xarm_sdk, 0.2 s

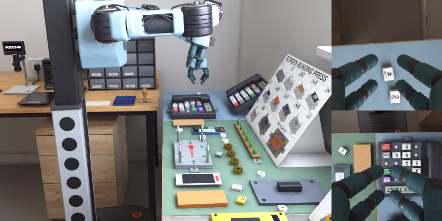R 387 -19 225, -30 5 -95, 13 99 1, 6, tips 19 -11 131, 19 11 131, -19 11 131, -19 -11 131. L 487 330 72, 5 30 -95, 98 -20 -1, 23, tips 19 20 131, 19 -19 131, -19 -20 131, -19 20 131. Base. Camera 110 -1344 501, 12 94 -33, 99 -13 -2
right.set_servo_cartesian([386.7, -19.4, 225.5, 179.5, -17.6, 172.6])
right.set_gripper_position(46)
right.move_thumb(18.6, -11.2, 131.1)
right.move_index(18.6, 11.1, 131.0)
right.move_middle(-18.6, 11.0, 131.3)
right.move_ring(-18.6, -11.0, 131.4)
left.set_servo_cartesian([487.5, 330.5, 72.4, -179.5, -17.6, 78.5])
left.set_gripper_position(171)
left.move_thumb(18.6, 20.2, 131.0)
left.move_index(18.6, -18.6, 131.0)
left.move_middle(-18.6, -19.8, 130.8)
left.move_ring(-18.6, 19.7, 130.6)
base.move(0.0, 0.0, 0.0)

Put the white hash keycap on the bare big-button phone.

right.set_servo_cartesian([354.0, -95.8, 238.3, 180.0, -18.2, 172.5])
right.set_gripper_position(47)
right.move_thumb(18.6, -10.6, 131.0)
right.move_index(18.6, 11.2, 131.0)
right.move_middle(-18.6, 10.7, 131.2)
right.move_ring(-18.6, -11.1, 131.4)
left.set_servo_cartesian([488.5, 331.6, 24.0, -180.1, -18.0, 86.3])
left.set_gripper_position(196)
left.move_thumb(18.6, 21.1, 131.5)
left.move_index(18.6, -20.7, 131.6)
left.move_middle(-18.6, -21.1, 131.4)
left.move_ring(-18.6, 20.3, 131.3)
